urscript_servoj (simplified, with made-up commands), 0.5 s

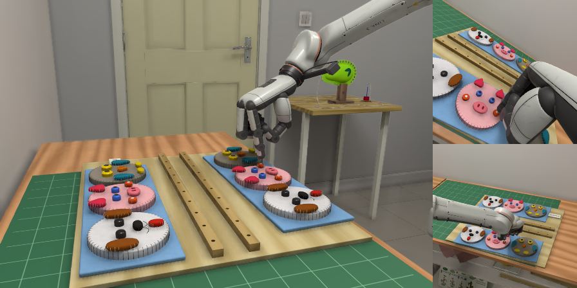R joints 46 9 111 38 53 -92, 545 -279 70, 9 13 -99, 100 3 10, 0, tips 30 63 114, 25 66 176, 9 62 105, -14 57 94, -32 55 85. Torso joints 270. Base. Camera 909 497 321, -30 -92 -26, -95 31 1
servoj([0.7953, 0.1608, 1.9306, 0.6577, 0.9305, -1.6080])
rq_move(255)
set_thumb([0.030, 0.063, 0.114])
set_index([0.025, 0.066, 0.176])
set_middle([0.009, 0.062, 0.105])
set_ring([-0.014, 0.057, 0.094])
set_little([-0.032, 0.055, 0.085])
set_torso([0.270])
set_base([0.000, 0.000, 0.0000])

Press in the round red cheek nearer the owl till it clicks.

servoj([0.8102, 0.1836, 1.9709, 0.7035, 0.9038, -1.6725])
set_thumb([0.030, 0.063, 0.115])
set_index([0.024, 0.067, 0.177])
set_ring([-0.015, 0.057, 0.094])
set_base([0.000, 0.000, 0.0001])
